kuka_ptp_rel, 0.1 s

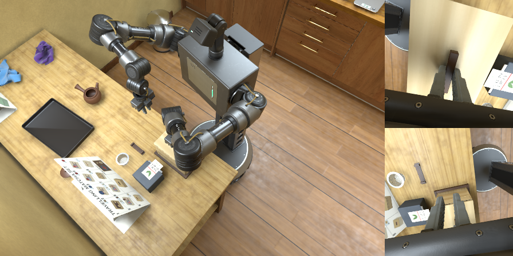R joints 122 18 -102 126 -70 24 98, 399 -113 282, 0 -1 -100, -98 -20 0, 17. L joints 105 9 -107 129 -69 3 129, 368 80 157, 0 0 -100, 98 19 0, 13. Torso joints 745. Base. Camera 630 631 1453, -26 -39 -88, -78 62 -5

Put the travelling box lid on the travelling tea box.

L: PTP_REL {A1 -0.22, A2 -0.01, A3 -0.13, A4 -0.08, A5 0.01, A6 -0.25, A7 -0.11}
L: GRIP(8.4)
